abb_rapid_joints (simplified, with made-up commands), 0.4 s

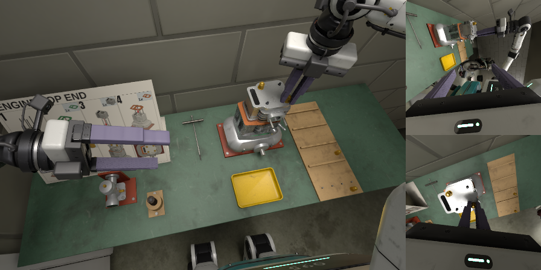R joints 123 26 -111 82 -60 90 74, 495 -136 272, -1 0 -100, -39 -92 0, 13. L joints 106 87 -97 112 -21 70 -162, 360 201 334, 0 -94 -34, 1 -34 94, 110. Torso joints 328. Base. Camera 204 136 708, 44 -7 -90, -14 -99 1
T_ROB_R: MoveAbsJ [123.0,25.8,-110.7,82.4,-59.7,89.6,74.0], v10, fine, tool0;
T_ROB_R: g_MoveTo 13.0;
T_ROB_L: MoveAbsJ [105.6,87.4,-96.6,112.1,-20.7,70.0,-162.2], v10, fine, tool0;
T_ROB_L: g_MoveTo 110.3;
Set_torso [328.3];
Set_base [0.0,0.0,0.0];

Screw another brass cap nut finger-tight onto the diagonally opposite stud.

T_ROB_R: MoveAbsJ [123.1,25.8,-110.8,82.5,-59.6,89.5,75.0], v10, fine, tool0;
T_ROB_R: g_MoveTo 32.0;
Set_base [-0.2,0.0,0.0];
